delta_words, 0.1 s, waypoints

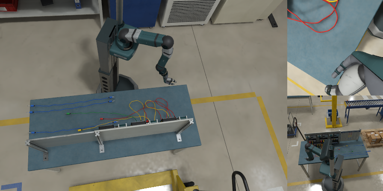R 490 1783 858, 94 23 -24, -26 96 -8, 11, tips 15 28 124, 15 66 126, 6 44 74. Base. Camera 2802, 10 92 37, 99 -11 0

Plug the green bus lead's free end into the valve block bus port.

R up 1 ccw 1 tipright 1 open 1t500500500i500500500m500500500 B583494416
